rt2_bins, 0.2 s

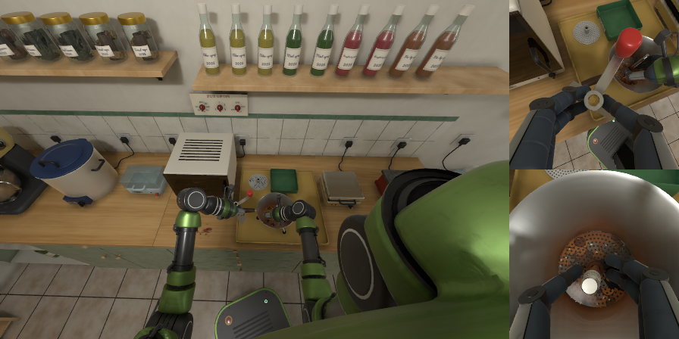R 442 -283 953, 43 -10 -90, -21 -98 0, 29, tips 0 -24 146, 12 23 147, -12 23 147. L 461 -95 1131, 35 -40 -85, -76 -65 0, 11, tips 0 15 145, 12 -13 146, -12 -14 146. Base. Camera 103 -30 1824, 58 -24 -78, -38 -92 0

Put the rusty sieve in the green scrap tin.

0 128 128 128 128 128 128 213 128 130 128 128 125 128 128 125 128 128 128 128 128 128 128 255 128 128 128 128 128 128 128 128 128 128 128 128
